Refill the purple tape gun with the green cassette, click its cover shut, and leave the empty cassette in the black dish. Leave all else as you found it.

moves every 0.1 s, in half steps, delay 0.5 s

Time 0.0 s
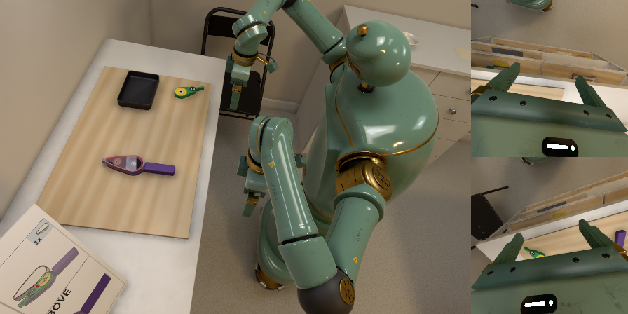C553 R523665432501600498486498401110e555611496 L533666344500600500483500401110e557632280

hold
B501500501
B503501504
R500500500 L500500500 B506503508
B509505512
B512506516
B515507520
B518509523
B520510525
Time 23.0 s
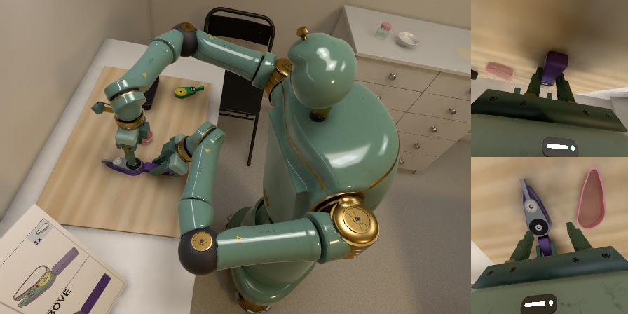C553 R456688379499600502505498600066e482635447 L468695376433574503494498400027e506651302

R500518500
R500516500
R501512502
R502510499
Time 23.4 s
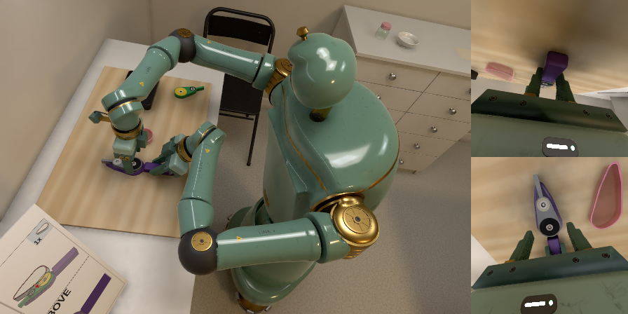C553 R456690375499600502505498600063e481636444 L468695376433574503494498400027e506651302

R502506499
hold
hold
R500500500500500500487
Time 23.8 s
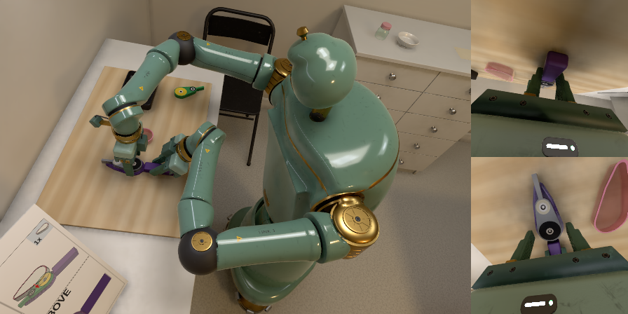C553 R456694375499600502505498600063e481639444 L468695376433574503494498400027e506651302

hold
hold
hold
hold
hold
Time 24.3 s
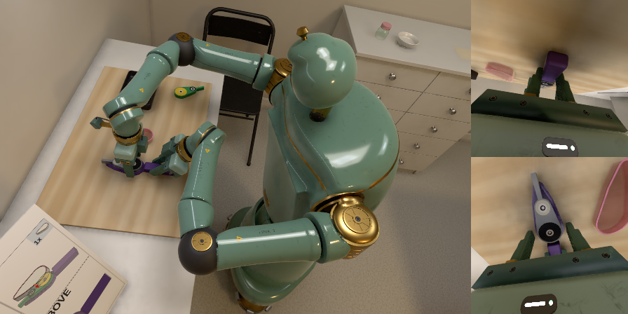C553 R456695375499600502505498600063e481639444 L468695376433574503494498400027e506651302

hold
hold
R502498499500500500460
R502498499500500500460
R502500499500500500490
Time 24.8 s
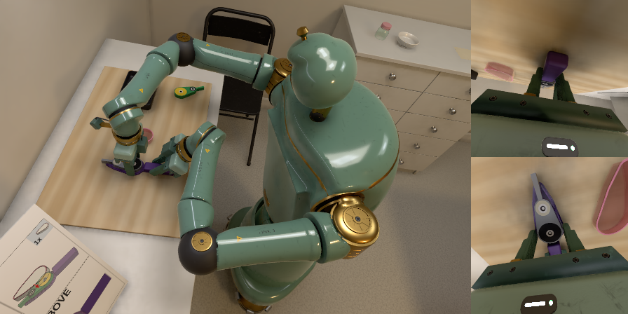C553 R456695375499600502505498600050e481639444 L468695376433574503494498400027e506651302

R500500500500500500490
R500500500500500500490
hold
hold
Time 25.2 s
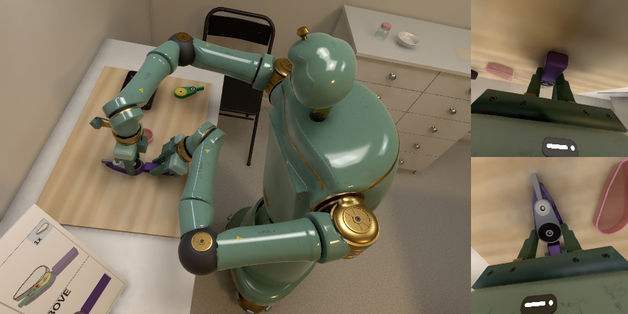C553 R456695375499600502505498600045e481639444 L468695376433574503494498400027e506651302

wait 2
R503498501
hold
R502494499
R502490499
R503488501
R503488501
R502488499
R502488499
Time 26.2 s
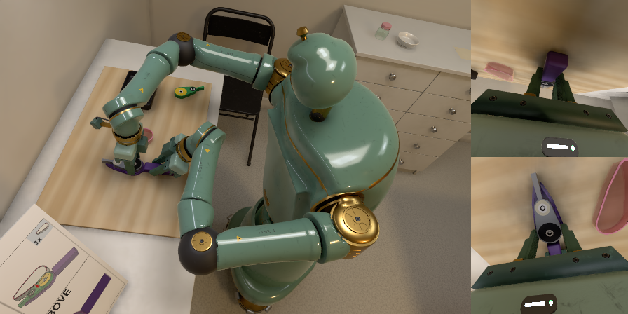C553 R456695375499600502505498600045e481639444 L468695376433574502494498400027e506651302

R502488499
R501486502
R500486500
R500486500
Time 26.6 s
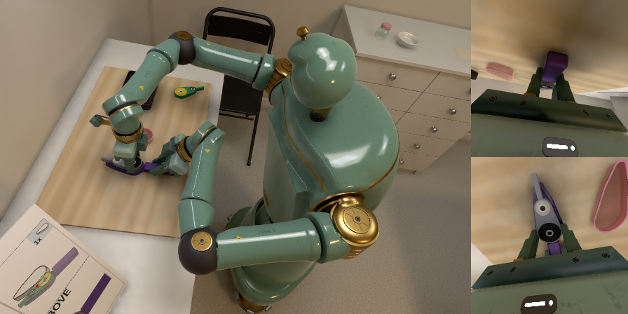C553 R456692375499600502505498600045e481638444 L468695376433574502494498400027e506651302

R500488500
R501488502
R503488501
R502486499
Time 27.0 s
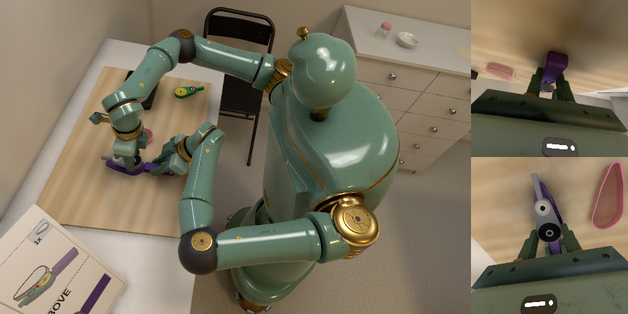C553 R456690375499600502505498600045e481636444 L468695376433574503494498400027e506651302

R501490497
R502494499
hold
hold
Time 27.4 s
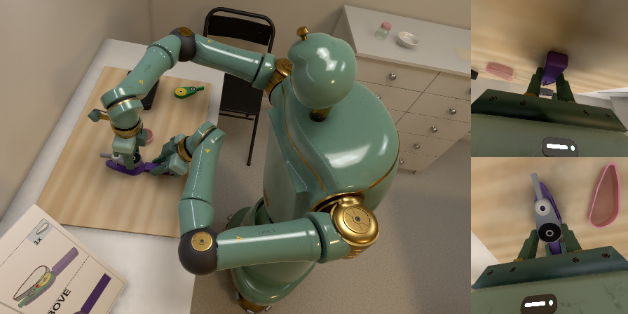C553 R456687375499600502505498600045e481635444 L468695376433574503494498400027e506651302

hold
R499498512500506500500
R498494523500514500500
R496490539498524501500
R495488551500530500500
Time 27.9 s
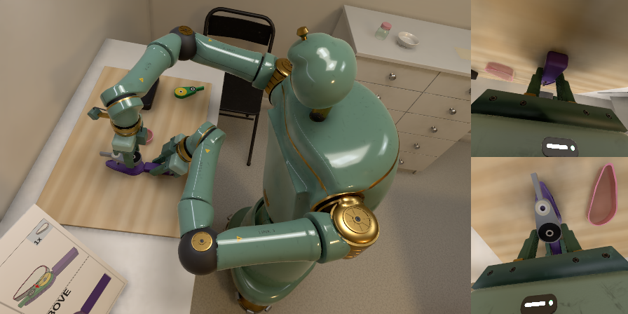C553 R456686375499600502505498600045e482634444 L468695376433574503494498400027e506651302

R493488556500532500500
R493488556502534499500
R493490556502534499500
R493494554500534500500
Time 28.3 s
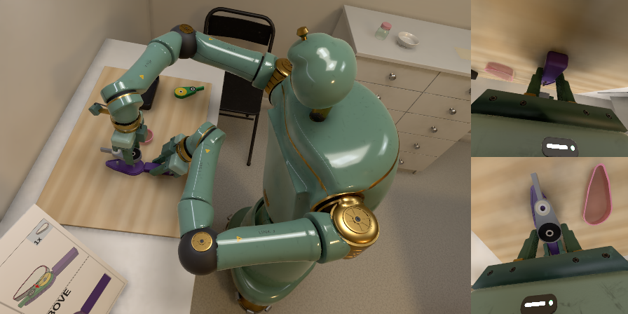C553 R455685380499600502515499599045e482634448 L468695376433574503494498400027e506651302

R493496554500534500500
R493498554500534500500
R492496553500532500500
R490496553502534499500
